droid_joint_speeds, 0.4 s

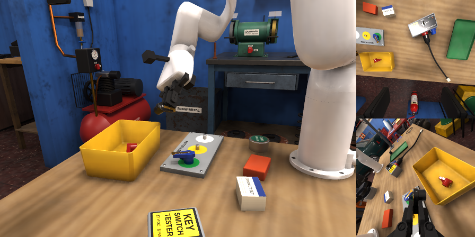R joints -31 12 -1 131 44 81 -108, 413 -360 128, -3 83 -55, 76 -33 -55, 9. L joints 34 11 8 85 -2 84 -138, 462 -17 339, 0 0 -100, 0 100 0, 89. Camera 227 232 290, 26 -91 -33, -96 -26 -3

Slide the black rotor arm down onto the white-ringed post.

[-0.31, 0.38, -0.28, -0.01, 0.03, 0.53, 0.58, 1.00, 0.00, 0.00, 0.00, 0.00, 0.00, 0.00, 0.00, 0.00]
